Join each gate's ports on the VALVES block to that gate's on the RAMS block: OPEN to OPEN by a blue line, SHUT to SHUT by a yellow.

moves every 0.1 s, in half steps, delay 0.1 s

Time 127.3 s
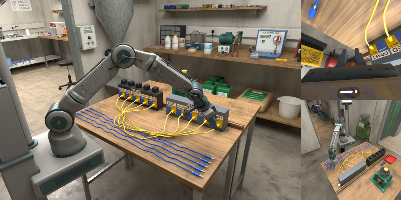C524 R575641472549587508483500599022e471546463

R480506458500538500500
R481510457500538500500
R480514458500540500500
R480518458499540502500
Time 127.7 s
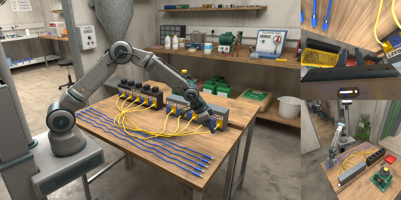C524 R572642463550587495511499599022e468544471

R480524458497538501500
R480528456498538499500
R478530455500540500500
R480532456500540500500
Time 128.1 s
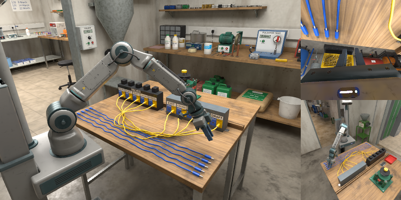C524 R567647455547586481538500593022e467548480

R480538456499538502500
R483534462499532502500
R487526471500524500500
R491514483498514499500
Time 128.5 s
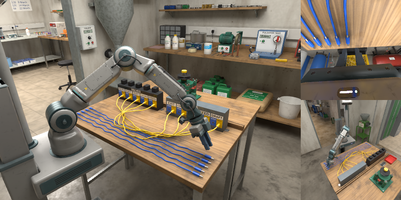C524 R564654446540587471560500580022e469555486

hold
hold
hold
R499520502
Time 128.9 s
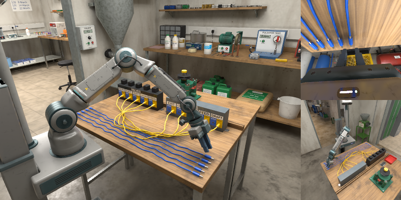C524 R563655445539586468563500578022e470557488

R498538503
R497548501
R498542499
R498532499
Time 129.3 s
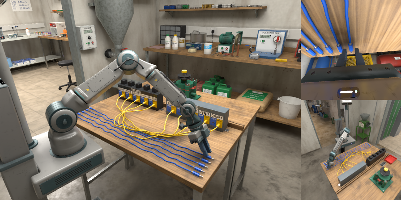C524 R563662445539587468563500578022e472560488

R499520502
hold
R500504500
R500504500502500501478
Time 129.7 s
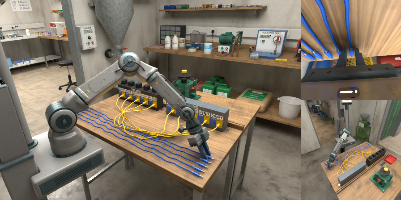C524 R562666445539586468563500578022e473562488

hold
hold
hold
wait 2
R497476505500494500500
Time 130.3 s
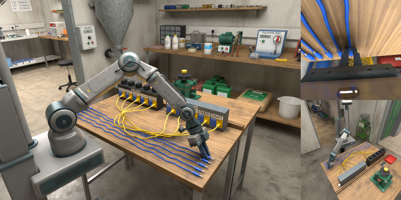C524 R562666445539587469563500578012e473562488

R494446510500490500500
R489412514500482500500
R484404519500474500500
R487412527502468501500
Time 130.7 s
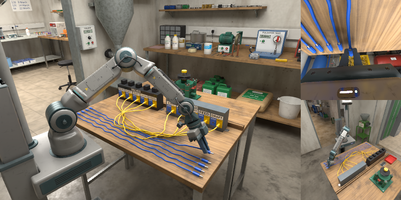C524 R561656447541586471557500582012e469554486

R489430531502464501500
R492452533500462500500
R495466532500462500500
R497474533500462500500
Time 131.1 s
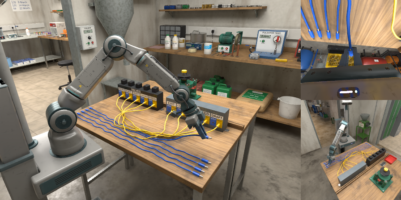C524 R559641453547587482535500594012e460540478

R497474533502462501500
R495474532502460501500
R495474532500460500500
R496478535500462500500
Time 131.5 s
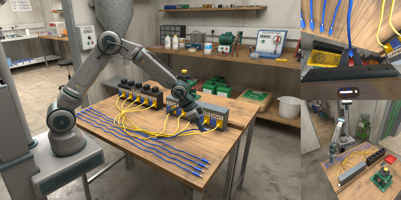C524 R558635459549587496509500600012e457533467

R497482537500462500500
R496488539502462501500
R496494542503462499500
R496504546501462498500
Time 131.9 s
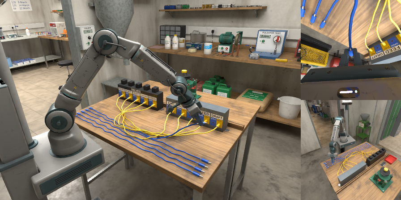C524 R557632467549587509481500598012e456531459

R496512551500460500500e515508479
R495520555500460500500e520516482
R495528560502462501500e527520481
R495540564502462501500e533528483
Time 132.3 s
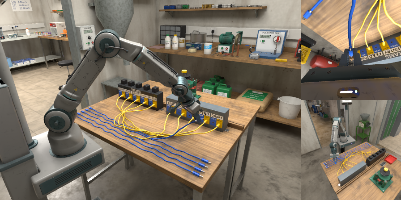C524 R556634477545587522455500589012e458532453

R496546570500462500500e540534487
R497554572500462500500e543542490
R499554573501464498500e545546499
R508556572500470500500
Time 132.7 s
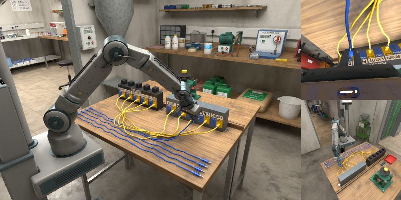C524 R555643491537587533433500574012e466539451

R519552569500480500500
R528546558500490500500
R528536542500496500500
R519518523
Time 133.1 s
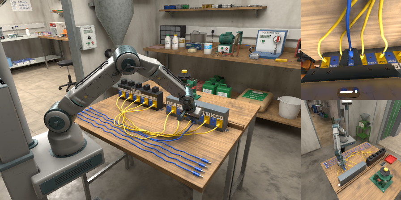C524 R559654505531587539422500562012e475550455

hold
R500498500
hold
R501500503
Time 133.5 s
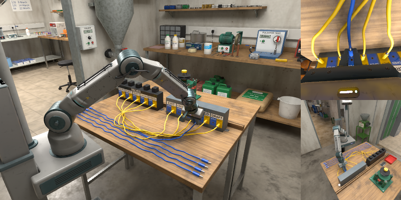C524 R561656508531587539421500562012e477553458

R507498509499502502500
R513496517496502502500
R517498519
R515498518
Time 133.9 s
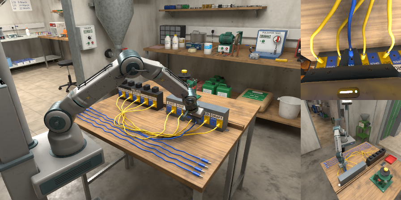C524 R563656509530588538422500563012e478554460

R512500512
R511498513
R513500517
R515500518
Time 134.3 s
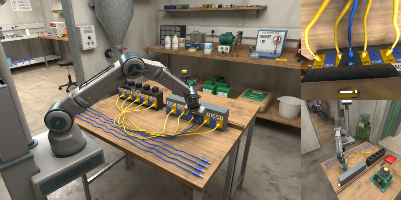C524 R565656513530588537422500563012e479556463

R519502523503500499500
R521502527
R519500523501502498500
R512498514498502499500
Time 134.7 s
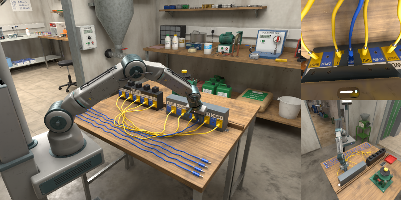C524 R568656516529588538422499562012e480560466

R508498507
R500498500503500495500
R498498499
hold
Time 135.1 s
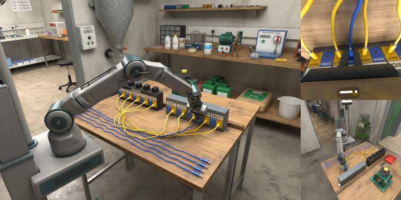C524 R568656516529589536422500562012e480560467

R500498500
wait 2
R498498499
R497498498
hold
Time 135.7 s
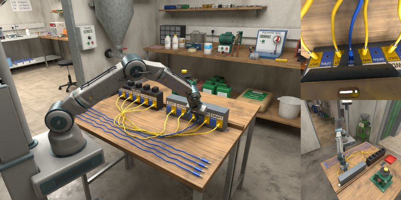C524 R568656516530588537422500562012e480559466

hold
R498498496500500500510
hold
hold
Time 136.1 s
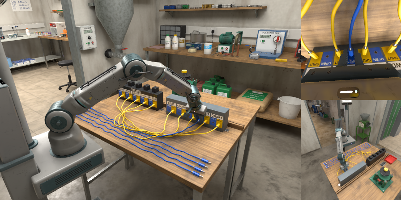C524 R567656516530588537422500563022e480559466

hold
R497496498
R487478487
R472456477503498499500
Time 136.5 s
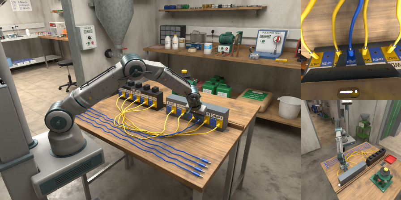C524 R567655515530588537422500563022e479558465

R447444480504492498500
R423446497504488498500
R406458521501482498500
R397472537500480500500
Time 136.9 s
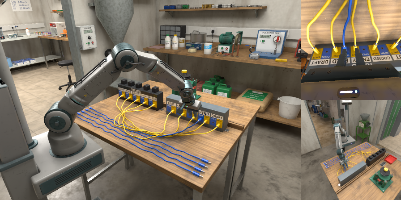C524 R555645513529587541419500558022e472547459

R395482545500478500500
R395482545500478500500
R394482547499476502500
R392486546501474503500
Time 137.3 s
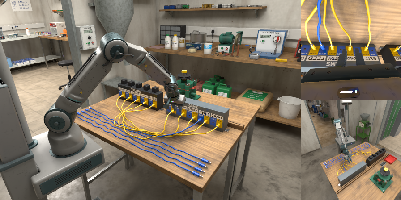C524 R533640522523586545411501545022e463536457

R391490547501472503500
R392490545500470500500
R393492548500468500500
R394494547500468500500
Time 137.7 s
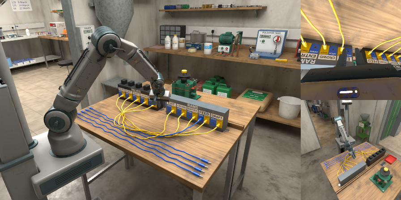C524 R511638532513587548403501526022e455530457

R394496547499468502500
R393496548500466500500
R393498548502464501500
R394500547502464501500
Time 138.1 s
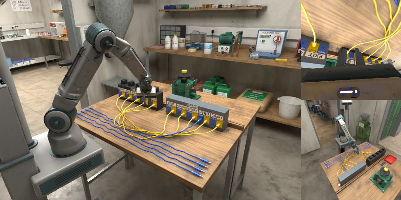C524 R489637542502587550400501502022e451527458

R394500546499464502500
R391500547499464502500
R393500548500466500500
R394500547500466500500
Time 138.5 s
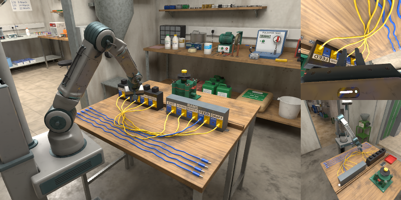C524 R467637551488587549403500477022e449526462

R393500548500466500500
R395502548502466501500e490504545
R395506548502468501500e489508549
R395510548500470500500
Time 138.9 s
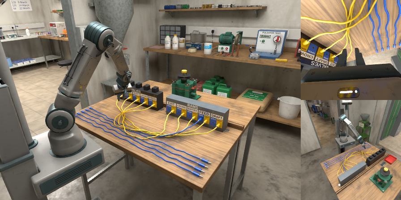C524 R445638561477586545411500454022e446527470

R396516546500472500500
R397520544500474500500
R399522545500476500500
R399526545500476500500
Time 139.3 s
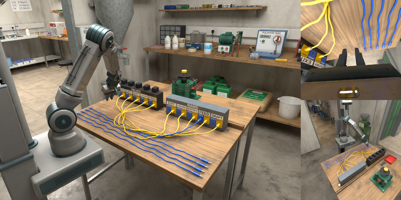C524 R423641571469587539422500438022e444529482

R399530545500478500500
R402534544500482500500
R403538543502484501500
R407540540502486501500
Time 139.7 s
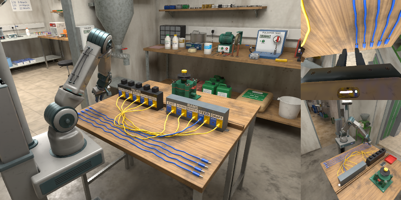C524 R402648580464587534432500427022e439535497

R421536535500488500500
R440528527500492500500
R466514515
hold
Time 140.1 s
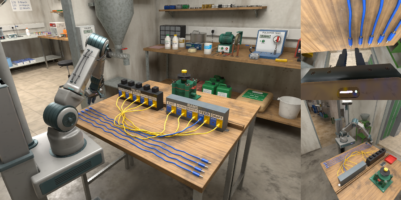C524 R387655587461587531438500422022e433541509

hold
R501500498
R500504500
R502520501500504500500
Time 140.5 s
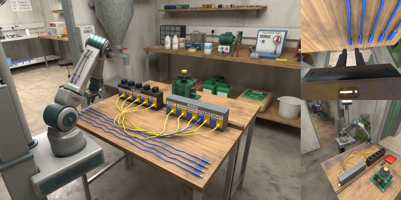C524 R386655587461586531437500422022e432542510

R502538501500510500500
R502546501500510500500
R500542500
R502530501
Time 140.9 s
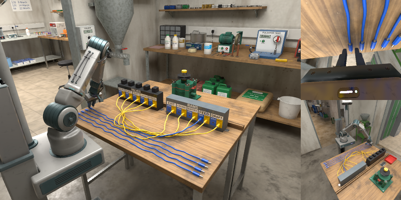C524 R387662588463587533433500425022e432545513

R500520500
R500508500
hold
R501502498500500500478
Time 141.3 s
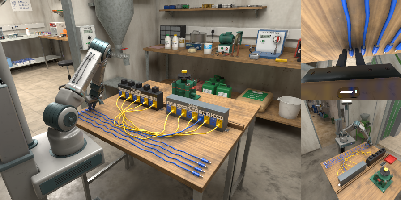C524 R387666588463586534433500425022e433548516

hold
hold
hold
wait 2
R506474494497504501500
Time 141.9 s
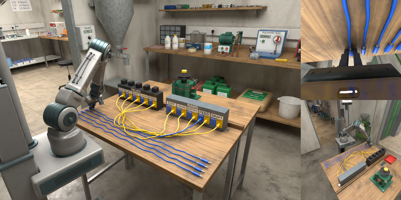C524 R387666588463586534433501425012e433548515

R513444487497508501500
R523412481500510500500
R529402478500514500500
R539398477500520500500
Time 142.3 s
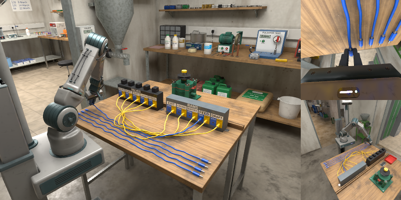C524 R390653585465586536429500429012e432540509

R544402473500526500500
R551418469500534500500
R553434473500538500500
R554450476498538499500
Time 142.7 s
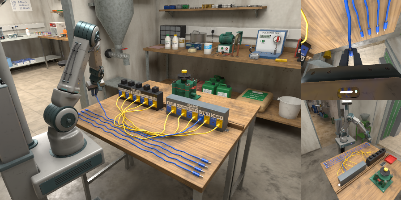C524 R400634579472586542416500446012e427526491

R554460476498538499500
R554464476500540500500
R554464476500540500500
R555466477500540500500
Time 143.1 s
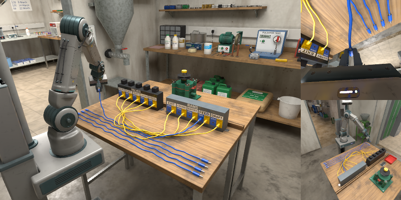C524 R411626574485586548404500471012e419519480

R558472476498540499500
R564482478498540499500
R569490478500538500500
R578504478500538500500
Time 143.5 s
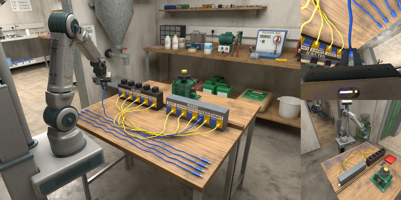C524 R423621570499587550400499499012e412515472

R587514479501540498500
R595528481498538499500
R601540483498538499500
R602552484500534500500
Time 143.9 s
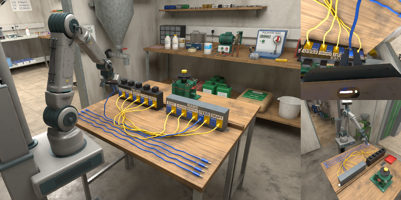C524 R441624565512587548403499526012e412515473

R599558489501532498500
R599560489501530498500
R597562490500528500500
R597562490500526500500
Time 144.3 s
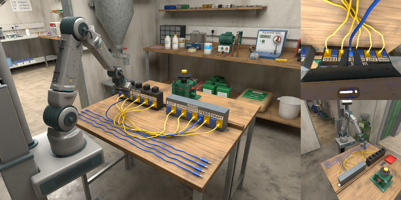C524 R462636563523586544412500547012e418520483

R594562495500526500500
R580560510498520499500
R566558525498512499500
R550550534501506498500
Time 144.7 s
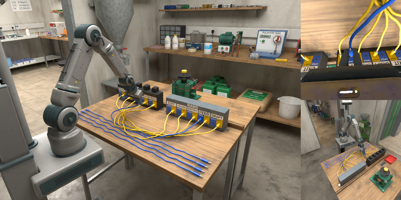C524 R480649563530587540420500561012e428528494

R535540535
R516520524
R504506509
R500498500500500500500
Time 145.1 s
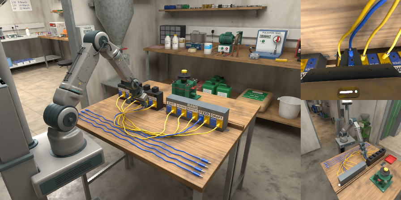C524 R486656569531586540422500562012e434536502

hold
R500500500
hold
hold
R507498511499498502500
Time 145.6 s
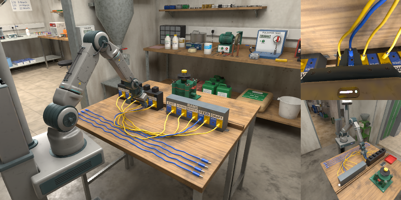C524 R486656569531587539422500562012e434536502

R516496521
R518498520497498501500
R514498515
R511500513
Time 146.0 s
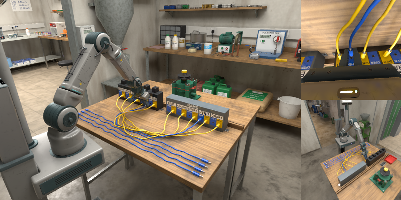C524 R489656572530587539421500561012e436538503

R511500513
R513500517
R516500521503500499500
R519500527
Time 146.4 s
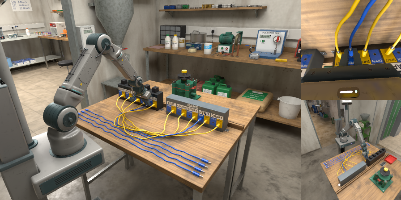C524 R491656575530588538421500561012e437540505

R522502529504498498500
R520498528504498498500
R516496524504500498500
R506496510
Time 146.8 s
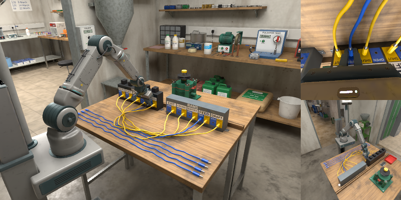C524 R493656577529588537421500561012e438542506

R499496502
R497496501
hold
hold
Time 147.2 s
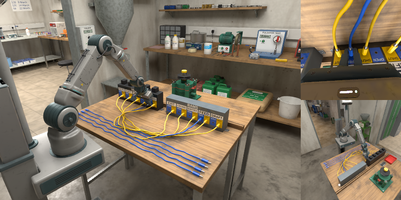C524 R493656577530587538421500562012e438541506

R498496499
hold
R497496498
hold
hold
R497496498500498500510
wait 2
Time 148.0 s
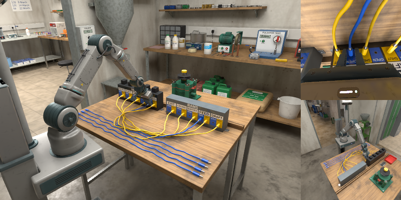C524 R492656577530587539421500561022e438541506

hold
R495488492
R483468478
R463450471501496498500
